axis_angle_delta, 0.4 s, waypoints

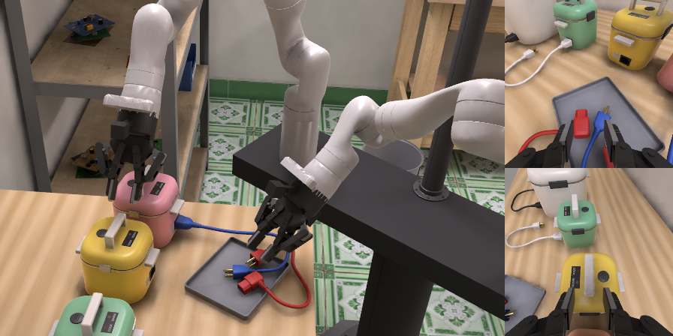R 652 -314 191, 58 30 -75, 46 -89 -1, 36. L 504 -95 84, 72 -20 -66, -31 -95 -4, 38. Camera 1289 468 979, -64 -49 -59, -63 77 4

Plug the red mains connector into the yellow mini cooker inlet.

right position: 0.8 0.3 0.0; rotation: 0.03 -0.79 0.61 0.7
left position: 0.0 1.2 -0.1; rotation: 0.13 -0.11 0.99 3.6
